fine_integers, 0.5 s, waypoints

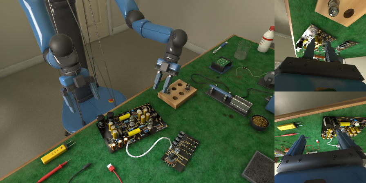R 602 -288 138, 36 0 -93, 0 100 -1, 94. L 713 14 101, 15 -56 -81, 97 25 0, 33. Camera 1131 -496 678, -55 49 -67, 67 74 0
60228,-28849,13794,-44,27759,-66,9400,71322,1406,10113,15938,20545,-5091,3341

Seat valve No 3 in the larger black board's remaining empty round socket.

60235,-28810,13791,-47,27760,-72,9400,70571,9536,8747,18284,19024,-5726,3641
